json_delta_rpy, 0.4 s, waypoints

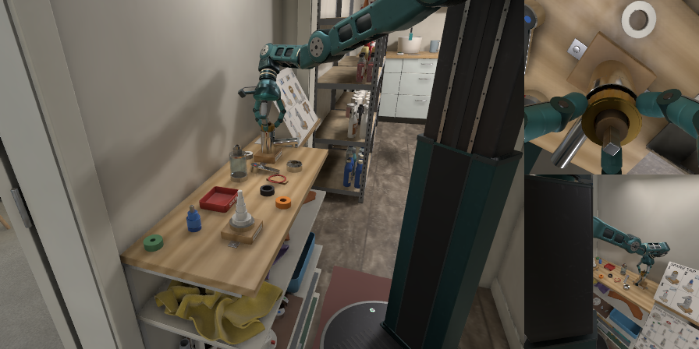R 233 -510 1033, 0 0 -100, -65 -76 0, 45, tips 0 -31 152, 27 16 152, -26 15 152. Base. Camera 756 523 1381, -39 -82 -43, -90 44 -3

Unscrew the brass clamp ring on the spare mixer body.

{"arm": {"position": {"x": 0.3, "y": -0.8, "z": 0.3}, "rotation": {"roll": 0.1, "pitch": -0.1, "yaw": -26.3}, "grip": 0.33, "thumb": {"thumb_x": 0.0, "thumb_y": -2.4, "thumb_z": 0.0}, "index": {"index_x": 2.4, "index_y": 1.2, "index_z": 0.0}, "middle": {"middle_x": -0.2, "middle_y": 0.5, "middle_z": -0.2}}, "base": {"forward": 0.1, "left": 0.0, "turn_left": 0.0}}
